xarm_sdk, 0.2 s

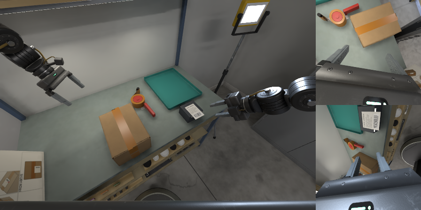R 488 -278 1121, 40 53 -75, -55 -52 -66, 47. L 538 388 1180, -4 -47 -88, -100 8 0, 109. Base. Head 0 49. Camera 127 1 1578, 65 0 -76, 0 -100 0
right.set_servo_cartesian([488.3, -277.7, 1120.5, -138.7, 4.6, -42.6])
right.set_gripper_position(362)
left.set_servo_cartesian([538.0, 388.0, 1180.5, 179.9, -28.0, -94.6])
left.set_gripper_position(841)
base.move(0.0, 0.0, 0.0)
head.move(-0.1, 49.3)

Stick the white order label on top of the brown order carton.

right.set_servo_cartesian([504.1, -287.0, 1063.2, -130.6, 2.8, -46.1])
right.set_gripper_position(308)
left.set_servo_cartesian([539.3, 387.0, 1180.3, 179.8, -27.9, -94.6])
